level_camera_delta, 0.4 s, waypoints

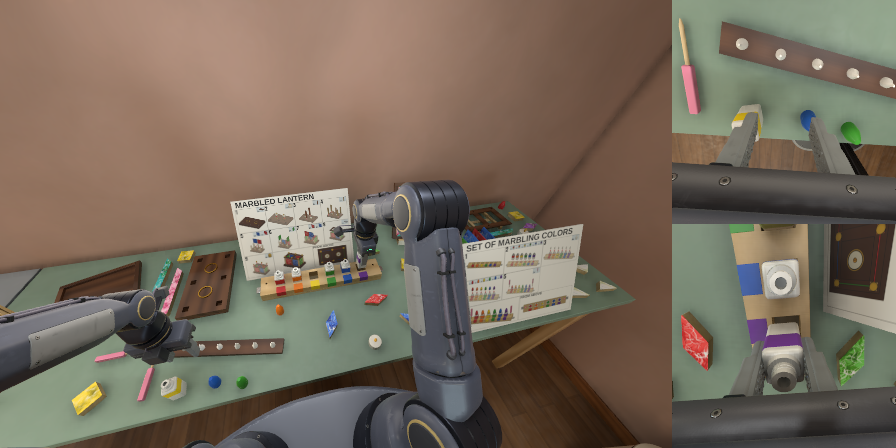R 95 639 518, 1 100 -1, -21 1 98, 31. L -377 609 192, 1 100 0, 98 -1 19, 48. Base. Camera 734, 0 67 74, 100 0 0

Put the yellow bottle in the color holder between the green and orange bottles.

R500501502501500500494 L461503448499471501500 B500500500
